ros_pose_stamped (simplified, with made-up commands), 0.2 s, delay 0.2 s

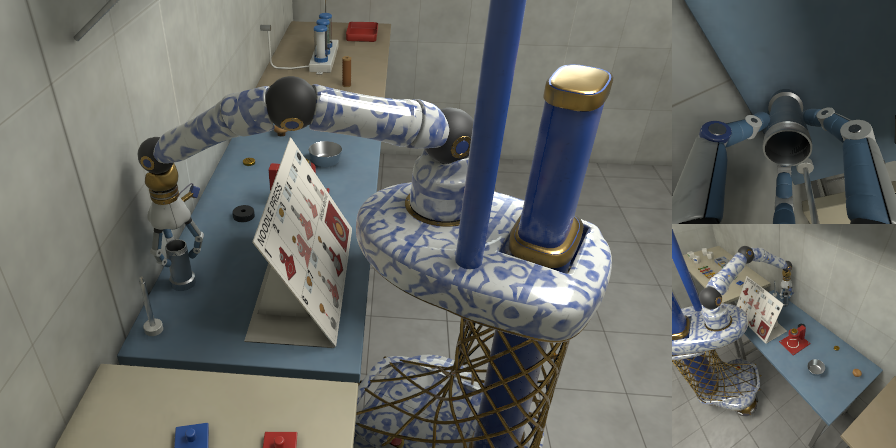R 560 322 87, 0 0 -100, -89 45 0, 46, tips 0 -27 147, 29 16 147, -28 16 147. Base. Camera -318 1059 928, 43 -70 -58, -85 -52 -1
pose: {position: {x: 0.5595, y: 0.3217, z: 0.0870}, orientation: {x: 0.526, y: -0.851, z: -0.001, w: 0.002}}
gripper: {position: 0.0455}
thumb: {thumb_x: 0.0000, thumb_y: -0.0266, thumb_z: 0.1473}
index: {index_x: 0.0288, index_y: 0.0162, index_z: 0.1470}
middle: {middle_x: -0.0281, middle_y: 0.0165, middle_z: 0.1467}
base: {forward: 0.0000, left: 0.0000, turn_left: 0.000}

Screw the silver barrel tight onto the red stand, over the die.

pose: {position: {x: 0.5589, y: 0.3187, z: 0.1014}, orientation: {x: 0.530, y: -0.848, z: -0.001, w: 0.002}}
gripper: {position: 0.0259}
thumb: {thumb_x: 0.0000, thumb_y: -0.0068, thumb_z: 0.1370}
index: {index_x: 0.0019, index_y: 0.0008, index_z: 0.1337}
middle: {middle_x: -0.0013, middle_y: 0.0009, middle_z: 0.1341}
base: {forward: 0.0000, left: -0.0001, turn_left: 0.000}
